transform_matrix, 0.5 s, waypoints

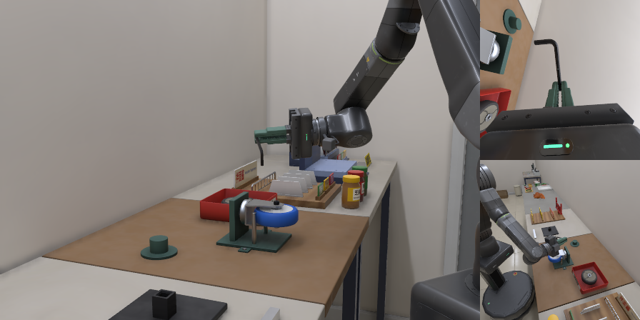R 622 151 240, 40 92 -7, -25 18 95, 6. Base. Camera -367 689 375, 88 -43 -17, -44 -90 -1
matrix: -0.882 -0.254 0.396 0.622 0.359 0.181 0.916 0.151 -0.304 0.950 -0.068 0.240; gripper: 0.006
base: 0.000 0.000 0.000

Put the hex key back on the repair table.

matrix: -0.712 -0.701 -0.045 0.640 -0.288 0.233 0.929 0.232 -0.641 0.674 -0.368 0.260; gripper: 0.000
